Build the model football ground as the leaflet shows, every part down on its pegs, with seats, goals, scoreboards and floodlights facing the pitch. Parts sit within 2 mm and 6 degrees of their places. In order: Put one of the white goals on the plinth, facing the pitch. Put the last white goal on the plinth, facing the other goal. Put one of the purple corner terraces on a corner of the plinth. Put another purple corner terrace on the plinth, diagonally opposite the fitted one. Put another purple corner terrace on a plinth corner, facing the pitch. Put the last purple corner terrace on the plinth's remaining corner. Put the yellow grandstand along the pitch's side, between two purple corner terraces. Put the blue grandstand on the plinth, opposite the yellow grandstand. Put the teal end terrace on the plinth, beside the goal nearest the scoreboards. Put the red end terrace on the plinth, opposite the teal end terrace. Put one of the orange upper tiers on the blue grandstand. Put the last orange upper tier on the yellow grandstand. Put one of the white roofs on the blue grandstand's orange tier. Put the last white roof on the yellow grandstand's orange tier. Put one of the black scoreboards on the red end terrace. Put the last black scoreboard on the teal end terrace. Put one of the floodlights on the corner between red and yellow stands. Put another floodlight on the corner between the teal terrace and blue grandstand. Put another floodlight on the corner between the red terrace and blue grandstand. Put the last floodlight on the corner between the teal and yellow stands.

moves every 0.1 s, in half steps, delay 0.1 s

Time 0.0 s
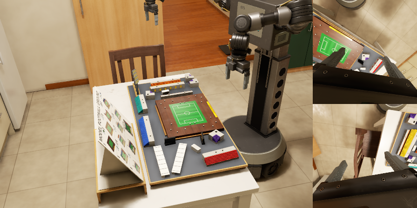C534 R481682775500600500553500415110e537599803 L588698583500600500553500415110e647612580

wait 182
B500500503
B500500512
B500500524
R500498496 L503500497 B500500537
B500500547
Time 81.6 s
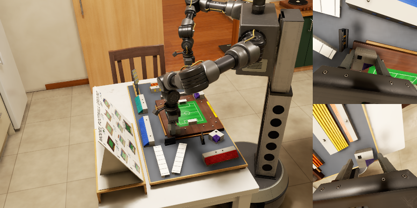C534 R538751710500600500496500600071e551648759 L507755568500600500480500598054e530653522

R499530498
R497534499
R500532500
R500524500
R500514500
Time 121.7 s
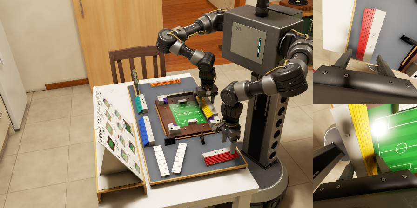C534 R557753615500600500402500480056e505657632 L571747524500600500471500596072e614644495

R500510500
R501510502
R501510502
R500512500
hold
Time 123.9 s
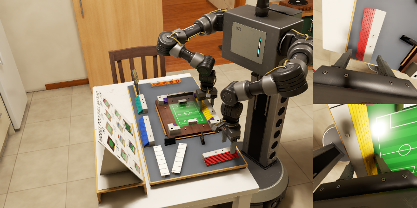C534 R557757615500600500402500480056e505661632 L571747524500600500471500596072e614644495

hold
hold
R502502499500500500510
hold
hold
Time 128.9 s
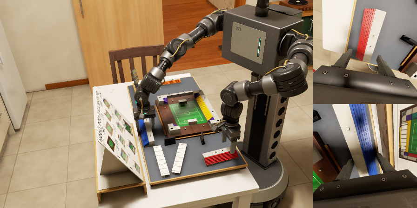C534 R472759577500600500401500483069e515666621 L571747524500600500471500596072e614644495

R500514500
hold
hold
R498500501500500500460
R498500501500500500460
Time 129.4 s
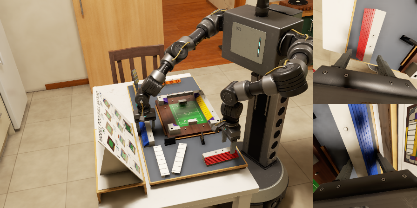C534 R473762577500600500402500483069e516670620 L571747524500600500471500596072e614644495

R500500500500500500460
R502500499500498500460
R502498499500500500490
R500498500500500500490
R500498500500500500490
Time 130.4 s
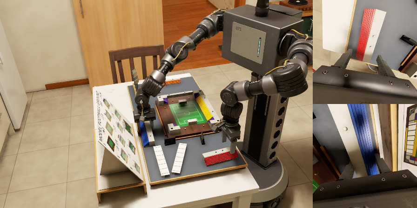C534 R472762577500600500402500482056e516670620 L571747524500600500471500596072e614644495

R500478500
R500454500500502500500
R501438504500506500500
R507428508500522500500
R516428513500542500500
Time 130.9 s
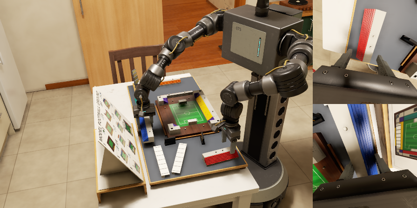C534 R472753577500600500401500486056e513663622 L571747523500600500471500596072e614644495

R524432517499558498500
R526440518499568498500
R527446520499574498500
R527454520502576499500e478466536
R527470520502576499500e481468533
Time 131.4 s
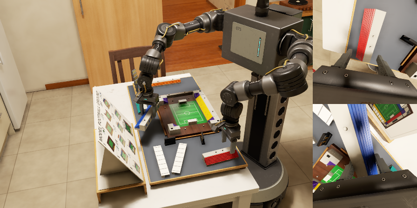C534 R478737581500600500408500540056e504650634 L571747524500600500471500596072e614644495

R528486522500574500500e484474532
R528496522499574498500e481488535
R527500520499574498500e487492527
R527504520500576500500e488498524
R527508520500576500500e490496523
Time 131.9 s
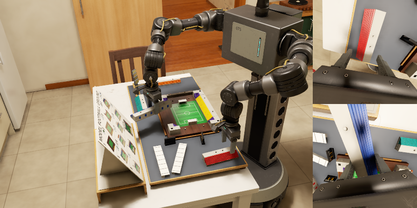C534 R485735586500600500452500588056e499645642 L571747524500600500471500596072e614644495

R527508520500574500500e490498523
R527508520499574498500e491496521
R528508522499576498500e492504518
R527510520500576500500e489512521
R527510520500576500500e492506518
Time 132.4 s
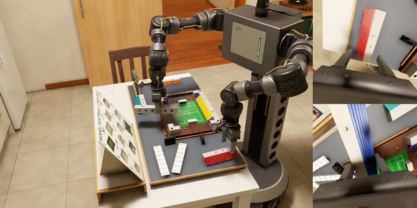C534 R491738592500600500516500599056e496645647 L571747524500600500471500596072e614644495

R526508518500574500500e492502518
R528508522500574500500e494506517
R527508520500574500500e495500515
R527508520500574500500e496502512
R527508520500574500500e493510515
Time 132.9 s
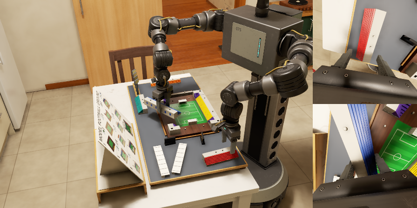C534 R498740596500600500574500568056e494647652 L571747524500600500471500596072e614644495

R527512520501570497500e493518515
R522516517499564498500e497508510
R515522511500544500500e499504503
R508520505500524500500e501506497
R505512502502510499500e502510495
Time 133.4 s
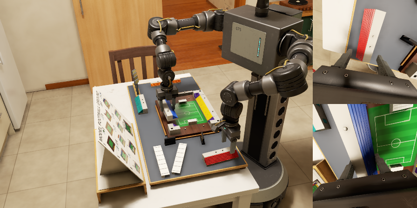C534 R503745601500600500597500523056e493649655 L571747524500600500471500596072e614644495

Re499500498
hold
R500498500
hold
hold
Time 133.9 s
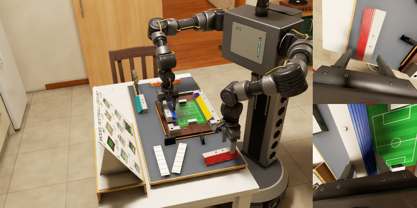C534 R503746601500600500598499520056e493650654 L571747524500600500471500596072e614644495

hold
hold
hold
hold
hold
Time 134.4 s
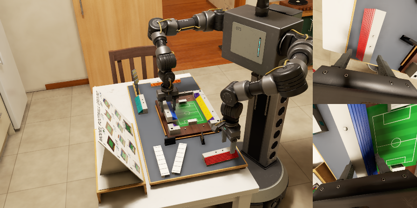C534 R503746601500600500598499520056e493650654 L571747524500600500471500596072e614644495

R500500500
R500504500499500503500
R500508500
R500510500
R500510500
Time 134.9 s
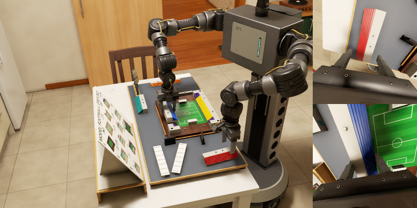C534 R503747601499600500598501520056e493651654 L571747524500600500471500596072e614644495

R500510500
R500510500
R502510499
R503510501
R501510502
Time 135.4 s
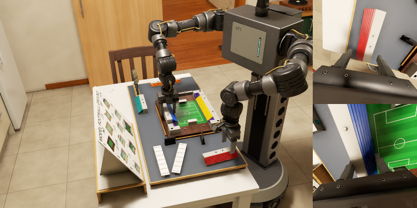C534 R503750600499600500598501520056e493653653 L571747524500600500471500596072e614644495

R500510500
R500510500
R500510500
R500510500
R500510500
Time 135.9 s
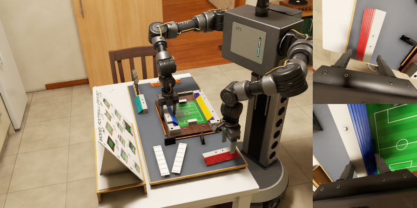C534 R503754600499600500598501520056e494655653 L571747524500600500471500596072e614644495

R501510502
R501508502
R500510500
R500508500
hold
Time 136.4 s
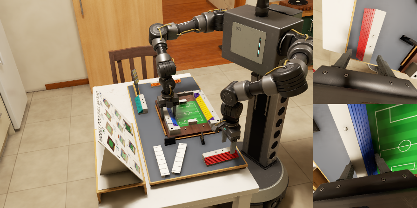C534 R503757601499600500598501520056e494657653 L571747524500600500471500596072e614644495

hold
hold
hold
hold
hold
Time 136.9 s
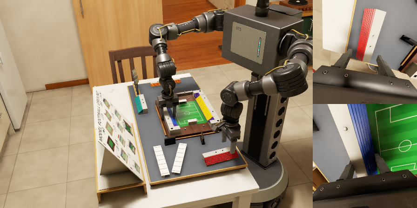C534 R503757601500600500598500520056e494658653 L571747524500600500471500596072e614644495

hold
hold
hold
hold
hold
hold
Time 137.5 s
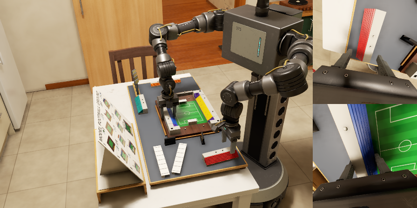C534 R503757601500600500598500520056e494658653 L571747524500600500471500596072e614644495

hold
hold
hold
hold
hold
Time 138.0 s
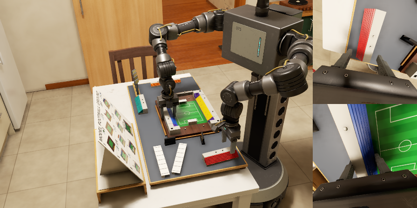C534 R503757601500600500598500520056e494658653 L571747524500600500471500596072e614644495

R500502500500502500510
hold
hold
hold
R500496500
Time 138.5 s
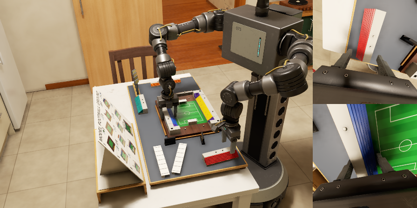C534 R503757600500600500598500519066e494658653 L571747524500600500471500596072e614644495

R500488500
R500476500
R500454500500498500500
R499438503500496500505e497452508 Le502500499
R495440508500486500500
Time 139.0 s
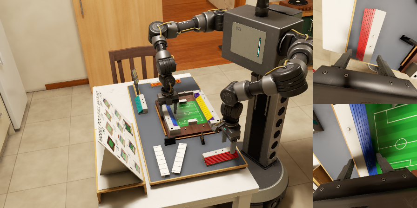C534 R503750600500600500598500520066e493655654 L571747524500600500471500596072e614644495

R489452515500472500500
R478474526502450499500
R467490536502434499500
R464500541500424500500
R464500541500424500500e492480535
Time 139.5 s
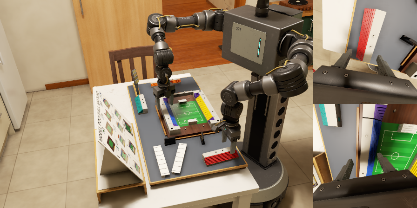C534 R498742606500600500583500555071e492646659 L571747523500600500471500596072e614644495

R466500539500424500500e494478534
R466498539500424500500e495480532
R466502541500424500500e495486536
R464502541500424500500e496486534
R464504540500424500500e497486531
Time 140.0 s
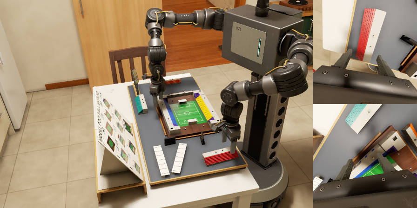C534 R489742616500600500531500595071e490641668 L571747523500600500471500596072e614644495

R466504539500424500500e496498534
R466504539500424500500e495506536
R464506541500422500500e494514541
R464506541500422500500e495512538
R466506541500424500500e496510536
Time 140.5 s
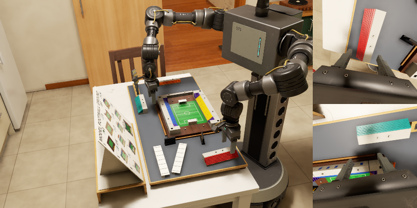C534 R480744626501600500465500594071e489641677 L571747524500600500471500596072e614644495

R464504540500424500500e498508533
R466506539500424500500e499504530
R466506539500424500500e499508530
R464504540501422502500e499510530
R464504541500422500500e499512532
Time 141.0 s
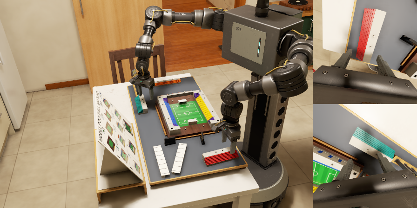C534 R471745636501600500414501551071e488643685 L571747523500600500471500596072e614644495

R466504541500424500500e500510528
R469506537500428500500e500506523
R470504533500434500500e500506523
R478504526500450500500e500508517
R483502517500466500500
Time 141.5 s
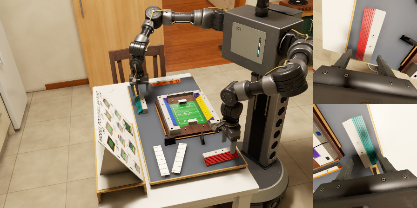C534 R463746646501600500400501492071e488646691 L571747524500600500471500596072e614644495

R491500510500482500500
hold
hold
hold
hold
hold
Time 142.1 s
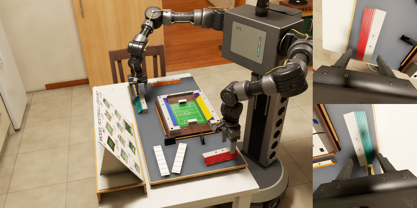C534 R461746647501600500402501480071e488646693 L571747524500600500471500596072e613644495

hold
R501500497
hold
hold
hold
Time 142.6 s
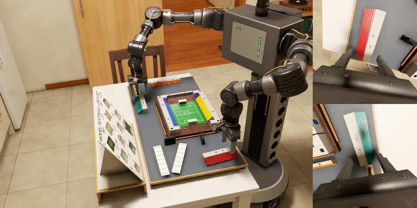C534 R461746647501600500402501480071e488646692 L571747524500600500471500596072e613644495

hold
hold
hold
hold
hold
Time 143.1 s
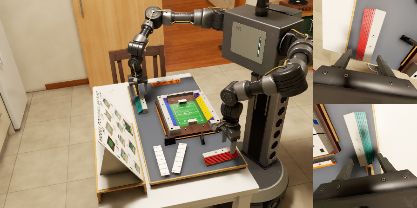C534 R461747647501600500402501480071e488646692 L571747524500600500471500596072e613644495

hold
R500508500
R500520500501500502500
R501534502
R501544502
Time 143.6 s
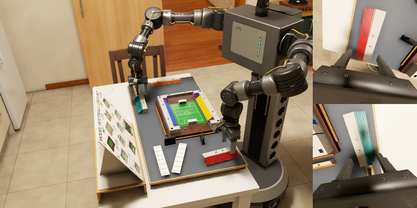C534 R461748647500600500402500480071e488647692 L571747524500600500471500596072e613644495

R500550500498500501500
R500550500
R500540500
R500528500
R500514500
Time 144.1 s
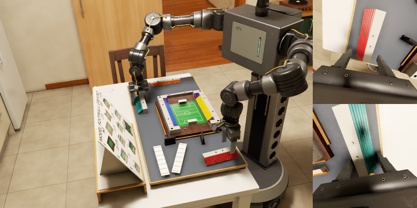C534 R461760647500600500402500481071e488655690 L571747524500600500471500596072e613644495

R500504500
hold
R502500499500500500460
R500500500500500500460
R500500500500500500460
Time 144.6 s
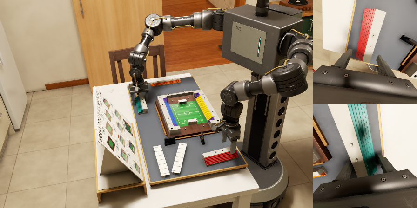C534 R461762647500600500402500480068e488656690 L571747524500600500471500596072e613644495

R500498500500500500460
R500498500500500500490
R500498500500500500490
R500498500500500500490
hold
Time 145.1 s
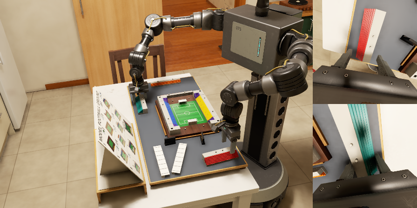C534 R461762647500600500402500480056e488656690 L571747524500600500471500596072e613644495

hold
hold
hold
R502490499
R502476499
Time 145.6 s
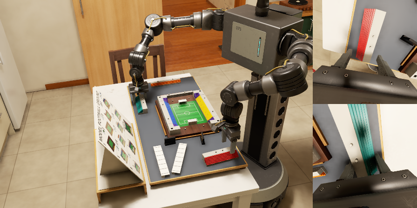C534 R461762647500600500402500480056e488656689 L571747524500600500471500596072e613644495

R500452500
R500428500
R500400500
R503380501
R502376499
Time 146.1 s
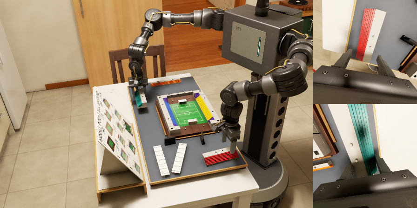C534 R461748647500600500402499480056e488647693 L571747524500600500471500596072e613644495

R505392496500502500500e511436511
R515426488502508499500e508452499
R531460473502516499500
R560490449499532498500
R582510428499544498500
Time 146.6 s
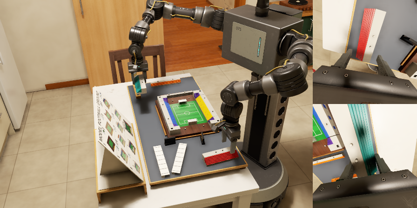C534 R464725645499600500401499486056e490634695 L571747524500600500471500596072e614644495

R598520415500552500500
R601520412500554500500
R605520411500556500500e498516422
R603520411497556499500e504512411
R605522411497556499500e512498401
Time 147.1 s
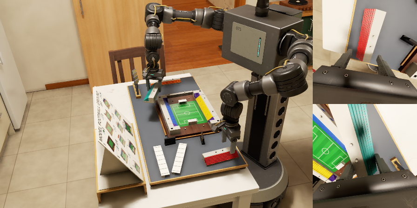C534 R487730625499600501404499529056e489638680 L571747523500600500471500596072e614644495

R604522413499556498500e518504395
R601520412500556500500
R603520411500556500500
R601522412498556501500
R604522413498554501500e549512387
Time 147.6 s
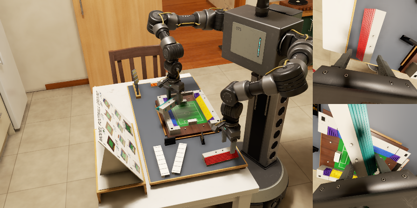C534 R514735602500600501430499571056e494641653 L571747523500600500471500596072e614644495

R603520411498554501500e561506385
R600520415500554500500e563516395
R587522426500548500500e557530414
R570522441498538501500e548532435
R542524465498524501500e532528460
